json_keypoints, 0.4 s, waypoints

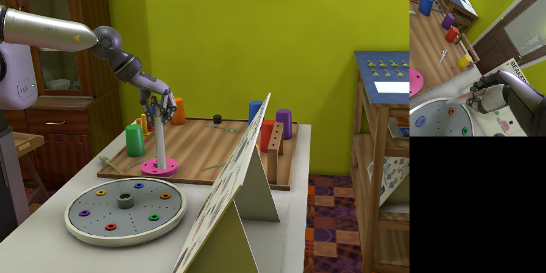R 598 -206 1002, 0 0 -100, 97 24 0, 14, tips 12 25 104, 21 50 106, 5 53 105, -9 36 47. Base. Camera 944 -1129 1336, -23 90 -37, 97 23 -4
{"arm": {"points": [598.4, -206.2, 1121.6, 581.7, -210.4, 1001.7, 614.5, -202.2, 1001.6], "thumb": [12.2, 24.9, 104.3], "index": [20.7, 50.1, 105.6], "middle": [4.8, 52.7, 104.5], "ring": [-8.5, 36.5, 46.7]}, "base": [0.0, 0.0, 0.000]}

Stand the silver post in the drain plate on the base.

{"arm": {"points": [563.0, -263.5, 1106.4, 554.9, -270.2, 986.4, 570.3, -256.9, 986.3], "thumb": [15.2, 44.3, 97.5], "index": [18.0, 38.2, 100.9], "middle": [5.2, 44.7, 101.8], "ring": [-8.5, 36.5, 46.6]}}
